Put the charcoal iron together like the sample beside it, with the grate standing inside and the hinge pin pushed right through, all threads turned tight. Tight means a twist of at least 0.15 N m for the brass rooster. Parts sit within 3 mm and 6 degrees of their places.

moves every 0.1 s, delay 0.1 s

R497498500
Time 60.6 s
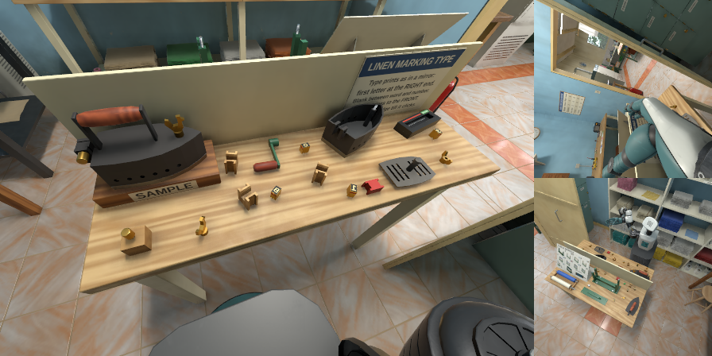C554 R580496307493485599594533512096t515488623i521606624m504606625r487607622l472604602e617521216 E480543

R498496499
R498491498e504496504
R498484497501500500500e505487503
R498477497e505477502
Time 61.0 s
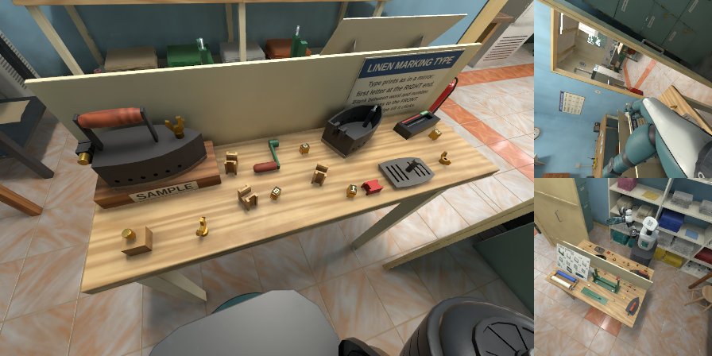C553 R580495307493485599594533512096t515488623i521606624m504606625r487607622l472604602e616522216 E480543

R497474498e502470498
R497469499e498464491
R497470500e498465493
R497474500e501470498
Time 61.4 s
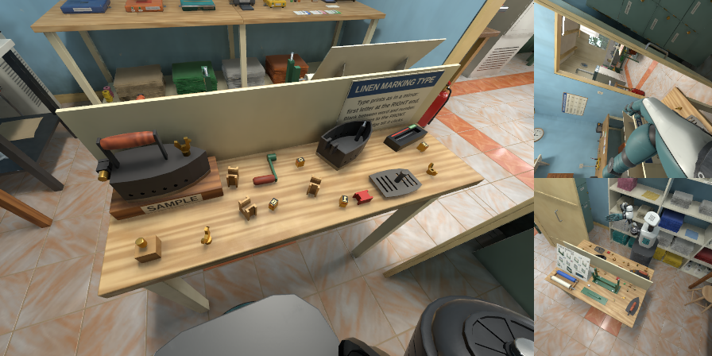C551 R578495312492484598594533512096t515488623i521606624m504606625r487607622l472604602e614520218 E480543

R497477501e503473501
R497478501e504474502
R497477501e504473502
R497477501e504473502
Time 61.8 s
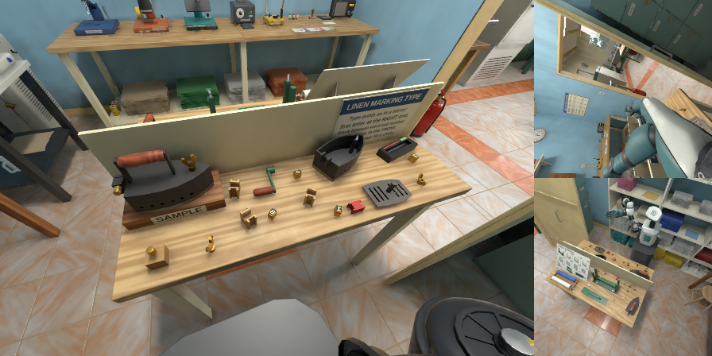C549 R576497317492484598594533513096t515488623i521606624m504606625r487607622l472604602e611517220 E480543

R497477501e503473502
R497476501e502473501
R496477501e502474502
R496476502e502472501
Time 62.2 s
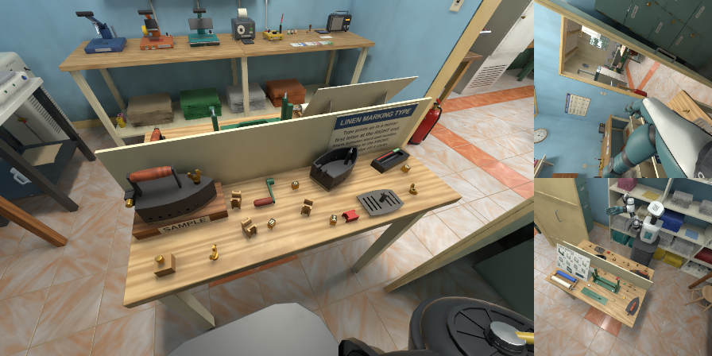C547 R575498321492485598594533513096t515488623i521606624m504606625r487607622l472604602e609515222 E480543

R496477502e502473502
R497477502e502474502
R497480502499500500500e504477505
R496485502e509482510
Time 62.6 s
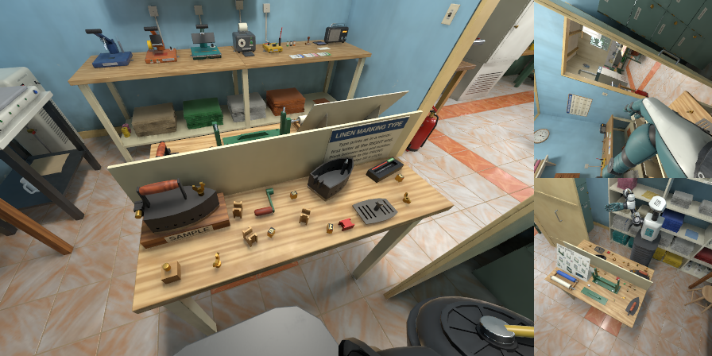C545 R573499324492485598594533513096t515488623i521606624m504606625r487607622l472604602e607512224 E480543

R496491502e508490510
R497496502
hold
hold
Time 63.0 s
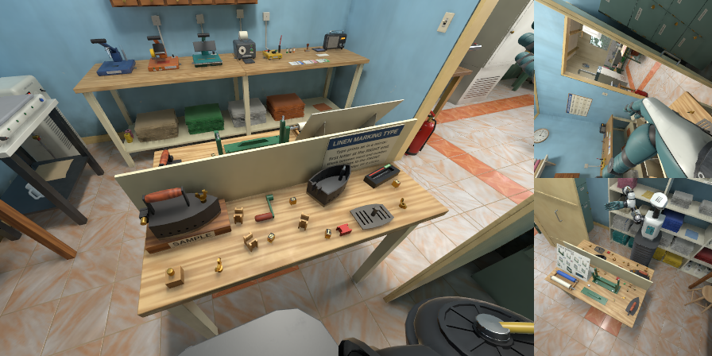C545 R572502326492485599594533513096t515488623i521606624m504606625r487607622l472604602e608511228 E480543

hold
hold
hold
Rr500499500
Ri501500500m501500500r500480501l501492504
